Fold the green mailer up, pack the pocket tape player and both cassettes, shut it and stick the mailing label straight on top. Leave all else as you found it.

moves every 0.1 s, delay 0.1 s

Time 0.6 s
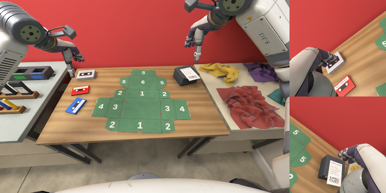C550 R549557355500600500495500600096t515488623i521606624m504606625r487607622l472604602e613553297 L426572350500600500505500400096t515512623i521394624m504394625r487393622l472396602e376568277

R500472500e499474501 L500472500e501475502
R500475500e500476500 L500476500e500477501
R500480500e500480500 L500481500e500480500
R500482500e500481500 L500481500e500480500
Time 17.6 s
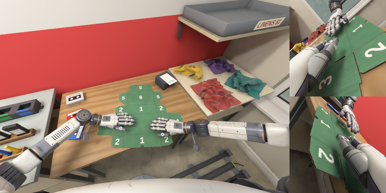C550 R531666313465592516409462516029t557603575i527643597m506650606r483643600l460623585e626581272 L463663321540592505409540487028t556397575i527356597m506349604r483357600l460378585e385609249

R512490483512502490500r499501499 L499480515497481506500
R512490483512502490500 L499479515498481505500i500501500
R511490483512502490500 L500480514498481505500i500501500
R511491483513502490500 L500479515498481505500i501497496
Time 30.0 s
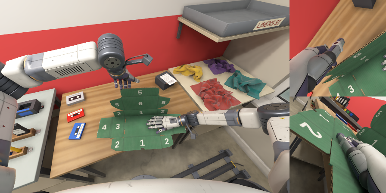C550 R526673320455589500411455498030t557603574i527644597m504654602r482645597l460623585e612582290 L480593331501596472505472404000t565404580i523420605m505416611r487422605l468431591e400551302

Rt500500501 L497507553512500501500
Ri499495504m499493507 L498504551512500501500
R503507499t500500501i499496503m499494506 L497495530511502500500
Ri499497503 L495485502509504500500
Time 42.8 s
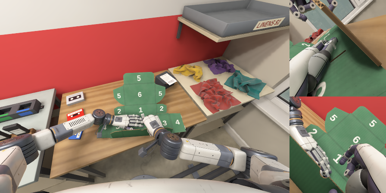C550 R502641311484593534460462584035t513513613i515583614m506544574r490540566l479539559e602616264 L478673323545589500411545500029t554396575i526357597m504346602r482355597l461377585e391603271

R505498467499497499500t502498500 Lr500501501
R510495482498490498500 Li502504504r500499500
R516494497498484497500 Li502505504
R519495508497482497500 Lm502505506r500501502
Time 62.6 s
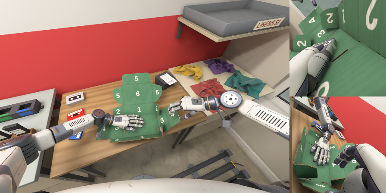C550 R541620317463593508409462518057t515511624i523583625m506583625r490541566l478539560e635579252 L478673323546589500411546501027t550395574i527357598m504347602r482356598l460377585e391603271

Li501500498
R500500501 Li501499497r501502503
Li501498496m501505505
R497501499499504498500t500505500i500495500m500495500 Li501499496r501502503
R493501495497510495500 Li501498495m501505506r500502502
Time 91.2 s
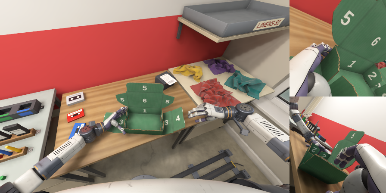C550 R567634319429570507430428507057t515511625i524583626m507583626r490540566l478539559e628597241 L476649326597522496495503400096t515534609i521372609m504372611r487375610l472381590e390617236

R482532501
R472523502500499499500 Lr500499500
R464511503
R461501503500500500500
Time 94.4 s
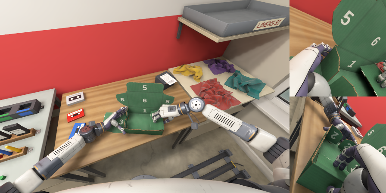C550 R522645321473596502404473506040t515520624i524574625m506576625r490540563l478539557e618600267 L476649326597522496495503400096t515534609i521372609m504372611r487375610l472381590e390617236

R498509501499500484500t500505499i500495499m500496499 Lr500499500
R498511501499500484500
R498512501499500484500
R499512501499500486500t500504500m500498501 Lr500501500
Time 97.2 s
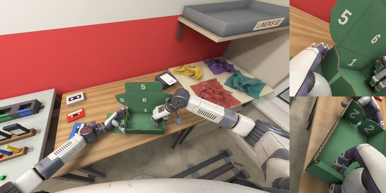C550 R524649321520598499402520506021t515527624i524563625m506564625r490544557l478541552e608599282 L477649326598521495494503400096t515533609i521372609m504372611r487372607l472379588e390617236

Rl501501499
R502500501500501505500t504535485r500499499
R502499502500501510500 Li501504502
R502499502501501512500
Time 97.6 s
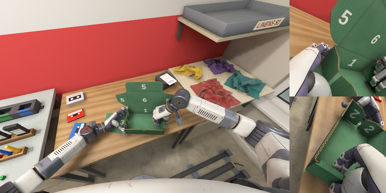C550 R525649321517599499402517506015t515528624i523558624m505559623r490545557l478542551e609599281 L477649325597522494494503400096t515533609i521372609m504372611r487372607l471378587e390617236

R503499502501501513500i498492497m501491496r500499499
R503499502501501513500m501493496r500499499 Li500504503
R504498502501502513500t503536484m500494497r500499499 Ll496496496
Rt502537484 Li500505503
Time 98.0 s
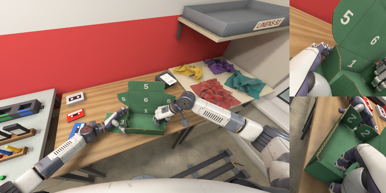C550 R525650321504600500400504504014t516527625i522556623m506556622r489546559l479542551e613599276 L477649326597522495494503400096t515533609i522372609m504372611r487372607l471378586e390617236

Rt502538483r500499499 Ll496497496
Ll496498497
Ri500494498 Li499504503
Rt501537483r500498499 Ll496498497
R501498502500502501500t500520494i500497499m500497499r500499500
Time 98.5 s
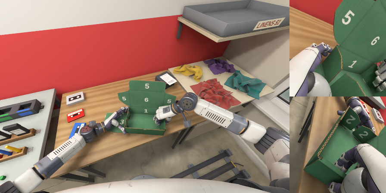C550 R525649321500600500400500504014t517527625i522557623m505556622r489547560l479542551e614599274 L476649326597523495494503400096t515533609i522373610m504372611r487372607l470376584e390616237

R501498501500502494500t500499500i499500500m500499500r500500499 Ll496499498
R501498500499502489500t500497500i499502500m500502500r500500499
R501498499499502487500t501496500i499503500m500503500r500500499 Li500504502
R501499499499502489500m500502499 Li500502501
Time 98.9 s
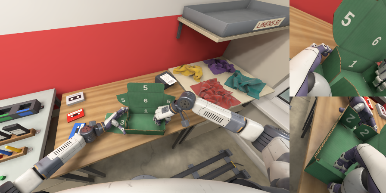C550 R525649321509600500401509505017t516526625i523559624m505558623r489547560l479542551e612598277 L476649326597522495494503400096t515533609i521375611m504372611r487372607l471376585e390617236

Li500502500l495498497
R500500500m500499499 Li500501500
Rt500499500i500499499
Rm500498499 Li501500500
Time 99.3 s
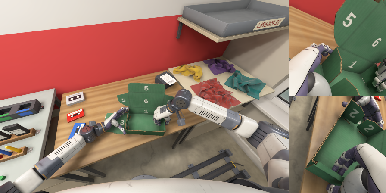C550 R526649320519598499402519507023t517524625i522562624m505561623r489547560l479542551e610598280 L476649326597522495494503400096t515533609i521375611m504372611r487372607l471377585e390617236

Rt498507500i502504501m501505502r501493506l500497509
Ri502505502 Li501499500
Li500499500
Rt500506500m500502501
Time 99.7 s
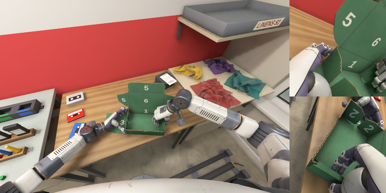C550 R526648320519598499402519507022t515529625i524566625m506566625r490540565l478539559e610598280 L476649326597522495494503400096t515533609i521374610m504372611r487372607l471376585e390617236

Rt500507498i499496499m500498500 Li500501500l494498497
Rt502519494i498489497m500491497r500501498l501500498
Rt503530487i498483495m499485494r500500497
Rt504533485i498484494m499485493r500500497l501500497
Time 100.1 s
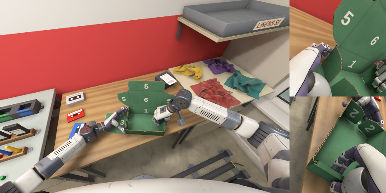C550 R526649320519598499402519507016t515532624i523563625m506563624r490540565l479539559e610598280 L476649326597522495494503400096t515533609i521373609m504372611r487372607l470376585e390617236

Rt504533485m499486494r500500497l501500497
R499500501i498488495m500489495r500500497
Ri498490497r500501497l501500498 Li500501501
Ri499492497m500493497l500500498
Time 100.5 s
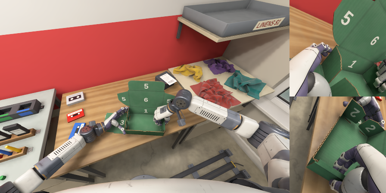C550 R526649320519598499402519506007t516535624i523557623m506557622r490541561l479539556e610598280 L476649326597522495494503400096t515533609i521373609m504372611r487372607l470376585e390617236

Rt503531485r500501498l500500498
R499500501500501504500r500501498l500500498e505497497 Lt500501500
R499500501500500509500t502529486r500501498l500501498 Li500502502
R500500501500500511500t502528486r500501498 Ll494499498
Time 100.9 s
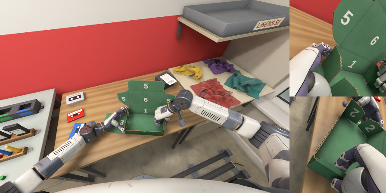C550 R527649320517599499402517507004t516538623i523557623m506557622r490543558l479539553e611598280 L476649326597522495494503400096t515534609i521373609m504372611r487372607l470376585e390617236

R500500501501500511500r500500498l500501499
R500501501501501511500l500501499
R500501501500501512500 Lt500499501l494499498
R500502501500501512500l500501499 Ll494499498
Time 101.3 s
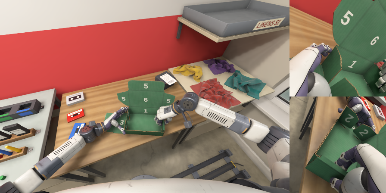C550 R527648320502600501400502506004t516537623i523556623m506557622r490544556l478541551e615597275 L476649326597522495495503400096t515534609i521373610m504372611r487372607l470376585e390617236

R501502502500501511500 Li501503501l494499498
R500503502499501508500 Ll494499497
R500503502499501504500t502529485 Ll494499497
Ri499494498 Ll494499497
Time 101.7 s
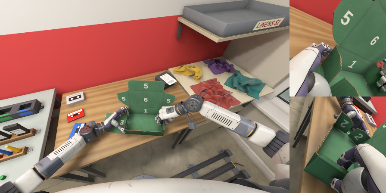C550 R527648320491600502401491506004t516536623i523556623m506556622r490545557l478541551e618597271 L476649326597522495494503400096t515534609i521373609m504372611r487372607l470376585e390617236

Ll494499497
Ll494498496
R499504501498501499500t500523490i499497499m499498499 Ll494498496
R498506501498501492500t499518493i500499500m500501500 Li501503502l494498496
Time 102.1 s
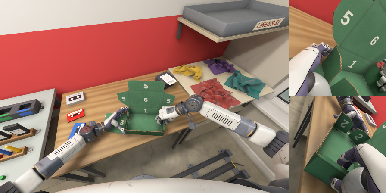C550 R527648320491600502401491506004t516537623i523556623m506556622r490545557l478541551e618597270 L476649326597522495494503400096t515534609i521373609m504372611r487372607l470376584e390617236

R498508501498501489500t498514495i500501500m500502501 Lt501500500l494498496
R498511501498501492500t498511496i500502500m500502501 Ll494498496
R499514501t497508497i500502500m500502501 Ll494498496
R500517501t500507498i500501500 Li501504503l494498496
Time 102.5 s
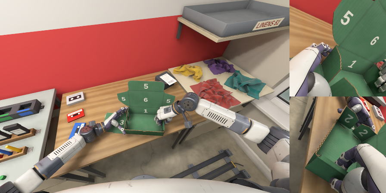C550 R527649321503600501400503506007t516537623i523558623m506559623r490544555l478541550e616597275 L476649326597522495494503400096t515534609i521373609m504372611r487372607l470375584e390617237

R500520501t500507498 Lt499500500
R501522500t501507498m500501500
R502523500i500501501m500501500 Li500503502
Rt500508498
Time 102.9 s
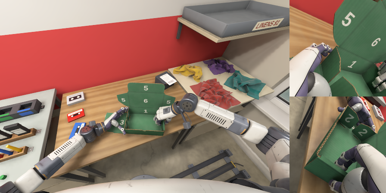C550 R526650322503600504400503506012t516533624i523559624m506560623r490543552l478541550e615598275 L476649327597522495494503400096t515534609i521374610m504372611r487372607l470375583e390617237

hold
R504521499m500501500 Ll495499497
Li500502502
Rt499500500i501502501m500502502r499500507l501499502
R505515499m500501502r499498515l501498507
R505507499r499498517
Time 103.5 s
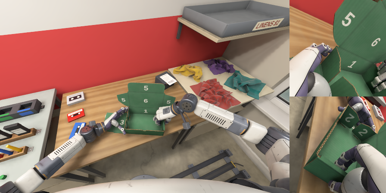C550 R526650322503600504400503506015t516531624i523561625m506562624r490542551l478541551e615598275 L476649327598522495494503400096t515534609i521373610m504372611r487372607l470375583e390617237

R505500499495501499500r500499517 Li500502501
R503497500496501497500r500500514
R501499500r500501511l500500502 Li500502500
Rr499502510
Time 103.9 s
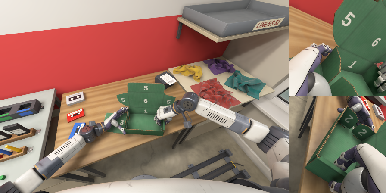C550 R527648321505600502400505507016t515531624i524562625m506562625r490540565l479539557e615597275 L476649326597522495494503400096t515534609i521374611m504372611r487372607l470375583e390617237

hold
Rr500502507 Li500501500
Rr500503505l501500501 Ll494499496
R499501501500500500500 L500501501500500500500
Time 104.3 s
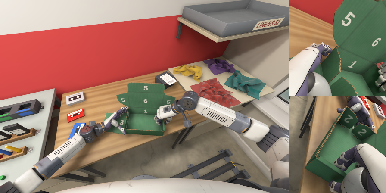C550 R527647321506600501400506507016t515531624i524562625m506562625r490540570l478539559e615597276 L476649326597522495494503400096t515534609i521374610m504372611r487372607l470375583e390617236

Rr500503504 Li500500501
R500502501
Rr500500501
Rr499500500 Ll497498496
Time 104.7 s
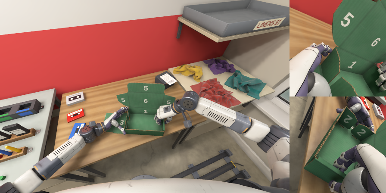C550 R527647320506600502400505507016t515531624i524562625m506562625r490542572l479539560e616596275 L476649326597523495494504400096t515534609i521374610m504372611r487372607l468375584e390617236

R500503500498500499500r500499499 L499504501498500499500l497498496
R500505500497500499500r500499499 L499507501496500498500l498498496
R500504500497500497500r500499499 L499509501495500498500l497499496
R501500500498500493500r500499498 Ll496499497
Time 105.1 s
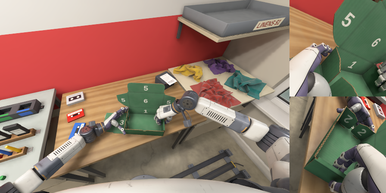C550 R527647321506600500400506507016t515531624i524562625m506562625r490541571l479539560e615597276 L476649326598521495494503400096t515534609i521374610m504372611r487372607l470375583e390617236

R500499501498500492500 Li500500499l496499497
R500499502r500499498 Li500499499l496499497
Rr500500498 Ll496498496
R500500501r500500498 Ll495498496
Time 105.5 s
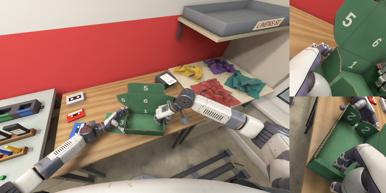C550 R527646320514599498401514507016t515531624i524562625m506562625r490540569l479539560e613596279 L476649326597522495495502400096t515534609i521374610m504372611r487372607l470375584e390617236

Rr500500498 Ll495498496
Rr500500498 Ll495498496
Ll495498496
Ll495498496
R499501501 Ll495498496
Ll495498495
Ll495498495
Ll495498495
Ll495498496
Rt500505500i500495500m500495500 L499507500t500503497i500497497m500497497r500497497l495496492
L498503500l495496492
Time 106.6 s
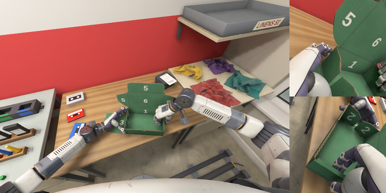C550 R527646320514599498401514507016t515531624i524562625m506562625r490540566l479539560e612596279 L476649326597522495494503400096t515534609i521373609m504372611r487372607l470375583e390617236

Rt500505500i500494500m500494500 L496499501i500498498l495496492
Rt500505500i500499499m500500499 L489496502496500498500
Rt500505498i499496498m500497498 L482493502
Rt502518493i498491496m500491495r500500497l500500498 L477492502
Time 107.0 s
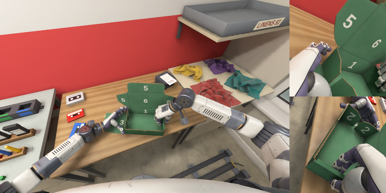C550 R527646320514599498401514507008t515535625i524558626m506558626r490540566l479539560e612596279 L474648326598521494494500400096t515536606i521370607m504369608r487369604l468372579e388615236

Rt504529486i497484494m499485493 L475493502l500500499e493494493
R500502500t504532484i496482493m499483492r500500497l501500497 L472493502l502502503
R500504500i496483493r500500497l501500497 L471493502l503502504
R500505500m498485492r500500497 L480495502
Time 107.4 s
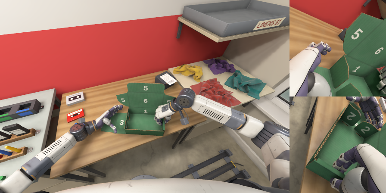C550 R527647320514599498401514507004t515538624i524557625m507557625r490540564l479539558e613596279 L464645326598520494494499400096t515536606i521370607m504369608r487369604l467373581e384612233

R500506500t504532483r500500497l500500498 L491498501
R500507500r500500497l500500498
hold
Rt505532484i498485494m498486493r500501497l500501498
